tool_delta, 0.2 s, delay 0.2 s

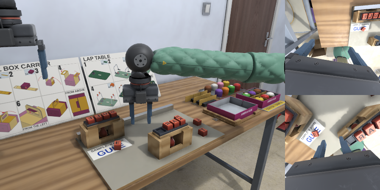R -8 321 616, 1 100 0, 100 -1 6, 44. L -309 131 489, 0 100 0, 95 0 30, 110. Camera 1227, 0 35 94, 100 1 0

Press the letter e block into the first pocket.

R505448522501500409500 L500500500
